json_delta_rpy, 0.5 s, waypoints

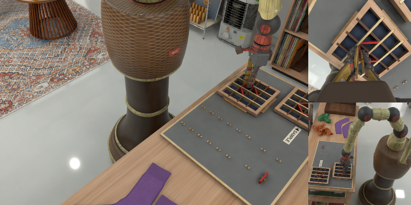R 476 193 54, 0 1 -100, 77 -64 0, 5. Base. Camera 918 -680 843, -55 44 -71, 63 78 0

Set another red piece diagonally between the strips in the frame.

{"arm": {"position": {"x": -0.3, "y": 0.7, "z": 0.2}, "rotation": {"roll": 0.0, "pitch": 0.1, "yaw": 0.0}, "grip": 0.15}}
